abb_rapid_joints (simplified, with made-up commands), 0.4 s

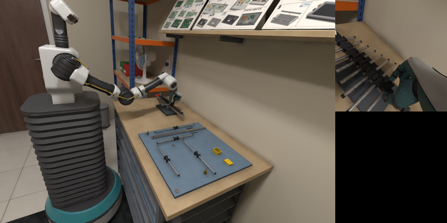R joints 56 -6 63 17 -82 -11, 689 -88 95, -6 19 -98, 93 36 1, 15, tips 15 26 125, 15 68 125, 7 45 62, -10 42 56, -22 42 51. Torso joints 329. Base. Camera 104 -1067 542, 44 79 -42, 89 -45 9
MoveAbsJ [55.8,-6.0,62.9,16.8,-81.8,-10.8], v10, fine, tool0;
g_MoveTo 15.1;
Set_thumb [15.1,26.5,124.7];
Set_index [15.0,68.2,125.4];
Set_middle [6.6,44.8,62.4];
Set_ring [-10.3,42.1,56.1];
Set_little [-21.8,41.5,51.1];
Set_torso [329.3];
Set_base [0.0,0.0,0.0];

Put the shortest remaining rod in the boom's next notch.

MoveAbsJ [55.2,-6.0,62.0,16.8,-80.3,-11.3], v30, fine, tool0;
g_MoveTo 0.5;
Set_thumb [15.9,39.0,121.7];
Set_index [16.6,56.3,122.5];
Set_middle [6.6,44.8,62.3];
Set_ring [-10.5,42.3,55.8];
Set_little [-21.1,40.7,51.8];
